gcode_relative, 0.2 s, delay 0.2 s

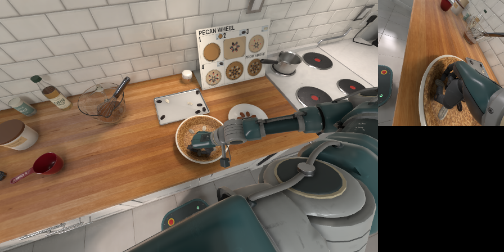R 313 -174 6, 0 0 -100, 60 80 0, 8, tips 18 31 106, 18 62 107, 7 45 64, -10 42 57, -22 41 52. Base. Head -24 58. Camera 114 -34 616, 48 -21 -85, -41 -91 0

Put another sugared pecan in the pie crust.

G91 G1 X20.9 Y1.0 Z24.4 A0.0 B0.0 C-5.8 S14.9
M100 (thumb) -1.0 0.7 -0.1
M100 (middle) -1.0 0.6 2.9
